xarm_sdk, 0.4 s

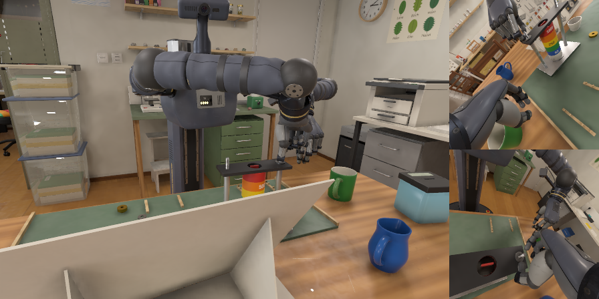R 564 -53 198, -2 -4 -100, -59 81 -2, 16, tips 17 25 107, 18 68 108, 6 44 68, -10 41 61, -21 40 55. L 474 127 140, 0 0 -100, -86 52 0, 11, tips 15 -34 124, 24 -60 126, 6 -60 126, -10 -40 66, -21 -39 59. Base. Camera 977 -500 411, -79 53 -31, 55 84 2
right.set_servo_cartesian([564.0, -53.1, 197.9, -179.1, -2.3, -143.8])
right.set_gripper_position(143)
right.move_thumb(17.3, 24.8, 107.4)
right.move_index(17.9, 68.1, 107.9)
right.move_middle(6.4, 43.7, 68.3)
right.move_ring(-9.5, 41.5, 60.8)
right.move_little(-21.2, 40.1, 55.2)
left.set_servo_cartesian([473.5, 126.7, 140.0, -179.8, -0.1, -121.1])
left.set_gripper_position(97)
left.move_thumb(15.2, -34.2, 124.5)
left.move_index(23.7, -60.1, 125.7)
left.move_middle(6.4, -60.2, 125.6)
left.move_ring(-9.6, -40.2, 66.2)
left.move_little(-21.2, -39.4, 59.4)
base.move(0.0, 0.0, 0.0)

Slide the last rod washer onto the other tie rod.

right.set_servo_cartesian([524.4, -108.4, 226.2, -178.9, -1.7, -153.8])
right.set_gripper_position(186)
right.move_thumb(16.6, 21.6, 106.9)
right.move_index(17.1, 71.9, 107.8)
right.move_middle(6.4, 43.6, 74.1)
right.move_ring(-9.5, 40.5, 64.8)
right.move_little(-21.3, 39.2, 59.4)
left.set_servo_cartesian([473.1, 126.7, 140.3, -179.8, -0.1, -121.1])
left.move_thumb(15.2, -34.3, 124.5)
left.move_middle(6.4, -60.3, 125.6)
left.move_ring(-9.6, -40.1, 66.2)
left.move_little(-21.0, -39.3, 59.4)
base.move(0.1, 0.1, 0.0)
